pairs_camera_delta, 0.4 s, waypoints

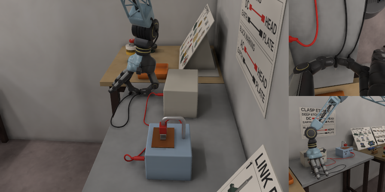R -22 -14 1183, -10 88 47, -98 -17 11, 4, tips 0 -17 157, 30 114 166, 0 10 160, -30 116 163. Camera 547, -5 -88 -46

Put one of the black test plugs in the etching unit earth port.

position x=+1 y=-32 z=-17 grip=-4 thumb thumb_x=+0 thumb_y=+2 thumb_z=-1 index index_x=+0 index_y=+5 index_z=-5 middle middle_x=+0 middle_y=-5 middle_z=-3 ring ring_x=+0 ring_y=+0 ring_z=+0
